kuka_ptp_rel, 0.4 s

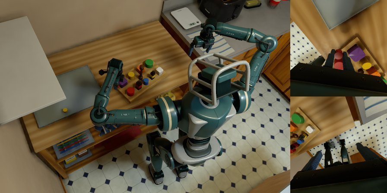R joints 149 29 -121 100 -42 87 -124, 386 -123 291, 1 0 -100, 0 -100 0, 110. L joints 98 82 -87 115 95 -99 94, 372 389 116, 1 0 -100, 88 -48 1, 25. Torso joints 329. Base. Camera -404 555 1299, 47 -23 -85, -29 -95 10

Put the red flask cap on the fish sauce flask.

L: PTP_REL {A1 0.89, A2 -9.13, A3 2.75, A4 3.99, A5 3.41, A6 -2.00, A7 29.57}
L: GRIP(0.4)
